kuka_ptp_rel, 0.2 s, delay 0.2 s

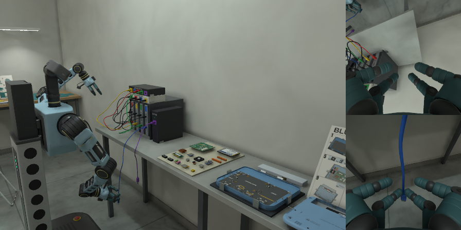R joints 33 8 -123 73 -25 -94 -130, 354 -70 424, 90 -17 -41, -22 -97 -7, 36, tips 19 -26 111, 19 26 111, -19 9 129, -19 -8 129. L joints 143 80 -100 110 107 -95 -75, 434 335 1016, 49 -18 -85, 34 94 0, 37, tips 19 27 111, 19 -26 111, -19 -18 131, -19 18 131. Torso joints 472. Base. Camera -317 -1495 1324, 60 77 -24, 79 -62 -1

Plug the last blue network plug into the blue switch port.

R: PTP_REL {A1 1.80, A2 1.92, A3 8.55, A4 11.86, A5 7.33, A6 -5.34, A7 -1.70}
R: GRIP(36.5)
L: GRIP(37.1)
